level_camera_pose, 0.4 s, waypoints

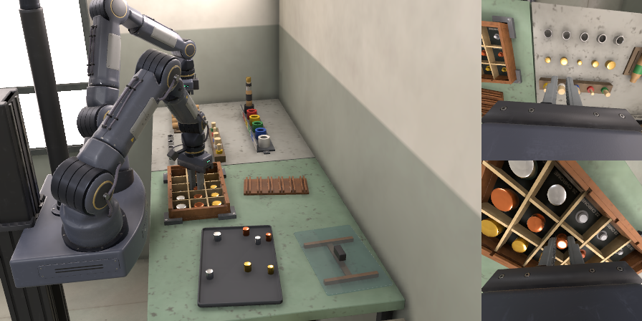R -164 806 1512, 0 100 0, -79 0 61, 21. L -210 655 1820, 0 100 0, -13 0 99, 14. Base. Camera 840, -1 43 90, 100 3 0
R459702628500600500421500561021 L448664705500600500487500599014 B500500500

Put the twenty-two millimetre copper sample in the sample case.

R459702628501600500421500561036
